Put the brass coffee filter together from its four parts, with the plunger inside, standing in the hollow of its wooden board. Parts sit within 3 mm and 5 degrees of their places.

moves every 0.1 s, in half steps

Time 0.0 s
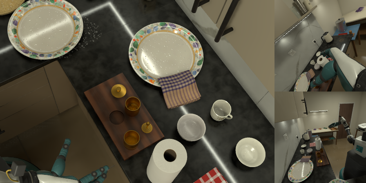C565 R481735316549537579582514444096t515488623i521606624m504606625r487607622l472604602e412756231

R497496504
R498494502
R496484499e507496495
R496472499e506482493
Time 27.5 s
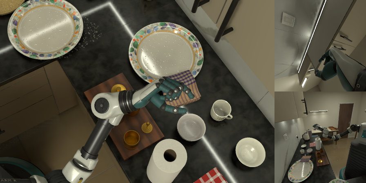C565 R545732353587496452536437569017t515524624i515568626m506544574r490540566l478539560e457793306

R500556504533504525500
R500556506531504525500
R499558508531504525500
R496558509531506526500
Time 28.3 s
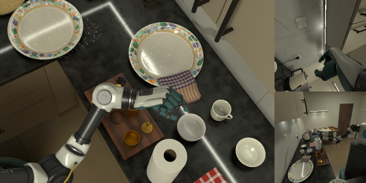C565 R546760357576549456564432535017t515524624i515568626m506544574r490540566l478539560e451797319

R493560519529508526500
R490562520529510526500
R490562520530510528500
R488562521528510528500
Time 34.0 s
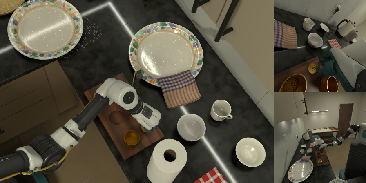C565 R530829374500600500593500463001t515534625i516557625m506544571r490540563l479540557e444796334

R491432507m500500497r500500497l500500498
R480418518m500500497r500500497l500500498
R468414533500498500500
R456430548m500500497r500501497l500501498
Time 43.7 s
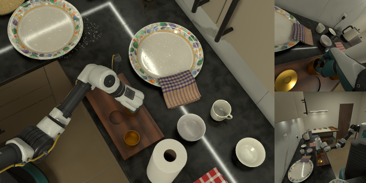C565 R515830392502600500597498475002t516535624i517560626m507545563r490543556l478542551e433799343

R496476499t499496500i499504500
R496464499503500499500t499494500i499506500m500500502r500499502l500499501
R495452502505502498500t499494500i499505500m500497504r500497504l501498505
R485458507515508493500i499503500m500500505r500499505l500499504
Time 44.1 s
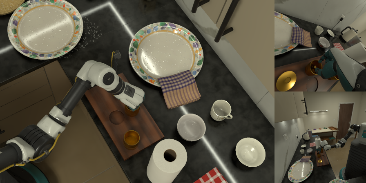C565 R515823392503600503597498474010t515529624i516565626m507543566r490541559l478540553e434799343

R474472514525514490500t500499500m500500504r500499503l501498506
R467490515531516486500m500501507r500501504
R468496518533516485500i500499500
R468502518533516485500m499500505r500501503l500500502
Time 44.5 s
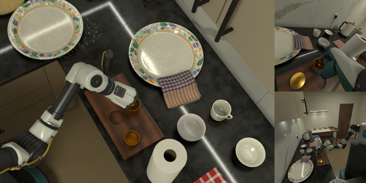C565 R509821397514596524593496463011t515529624i515566626m507544573r490542563l479539558e428805340

R468504518533516485500r500500502
R468508518533516485500
R470508518533516485500m500500501
R470508518533516487500r500499501
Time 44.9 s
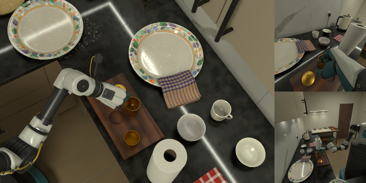C565 R504823401528585544587496451011t515529624i515565626m506544574r490542564l478539559e419811337

R470508518531516486500
R472508517526514488500
R475508516522510491500r500499501
R481504512515508493500
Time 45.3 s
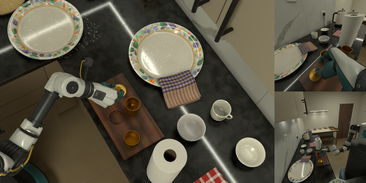C565 R499824405539574555582499443011t515529624i515565626m506544574r490540566l478539559e411815335

R486502510510504495500
R492498505506502496500
hold
R496498499500500500500
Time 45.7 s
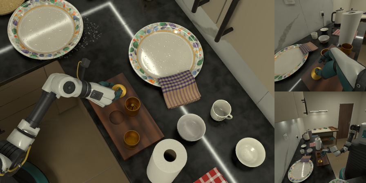C565 R498825407541571557581500442011t515529624i515565626m506544574r490540566l478539559e409815335

hold
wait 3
R501508503t500493500i500507500
R504522508
R506534513
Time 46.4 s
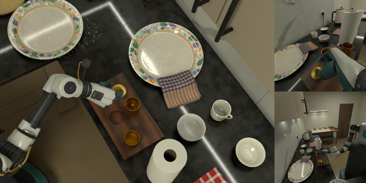C565 R499827407541572557581500442017t515524624i515570626m506544574r490540566l478539559e409815335

R505540515
R506536513
R504528508
R502520505
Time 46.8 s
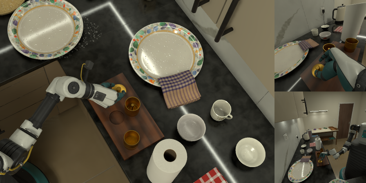C565 R500835410541572557581500442021t515522624i515572626m506544574r490540566l478539559e410815336

R502516505
R502514505
R500512504
R499506502
